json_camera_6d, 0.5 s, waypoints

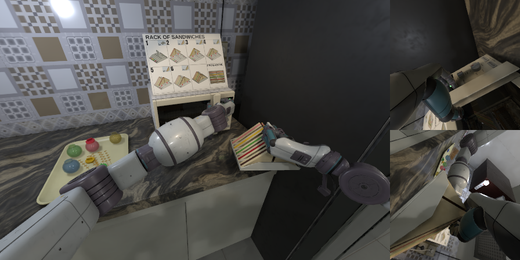R 262 -4 544, -5 -60 80, -99 -8 -12, 0, tips 22 48 152, 25 69 154, 9 56 78. L 113 -137 829, -33 -42 85, -95 17 -28, 55, tips 22 -20 153, 30 -96 155, 6 -95 153. Base. Head -1 32. Camera 527, 0 -85 -53
{"right": {"position": [0.262, -0.004, 0.544], "rotation": [-0.133, 0.796, 0.591, -0.990, -0.076, -0.120], "gripper": 0.000, "thumb": [0.022, 0.048, 0.152], "index": [0.025, 0.069, 0.154], "middle": [0.009, 0.056, 0.078]}, "left": {"position": [0.113, -0.137, 0.829], "rotation": [0.031, 0.889, 0.456, -0.945, 0.175, -0.276], "gripper": 0.055, "thumb": [0.022, -0.020, 0.153], "index": [0.030, -0.096, 0.155], "middle": [0.006, -0.095, 0.153]}, "base": [0.000, 0.000, 0.000], "head": [-0.024, 0.556]}

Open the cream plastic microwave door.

{"right": {"position": [0.261, -0.005, 0.543], "rotation": [-0.133, 0.796, 0.591, -0.990, -0.075, -0.122], "gripper": 0.000, "thumb": [0.031, 0.082, 0.136], "index": [0.031, 0.035, 0.137], "middle": [0.009, 0.056, 0.078]}, "left": {"position": [0.109, -0.138, 0.831], "rotation": [0.034, 0.890, 0.454, -0.942, 0.180, -0.283], "gripper": 0.042, "thumb": [0.022, -0.027, 0.153], "index": [0.030, -0.087, 0.155], "middle": [0.006, -0.090, 0.154]}, "base": [0.000, 0.000, 0.000], "head": [-0.026, 0.556]}
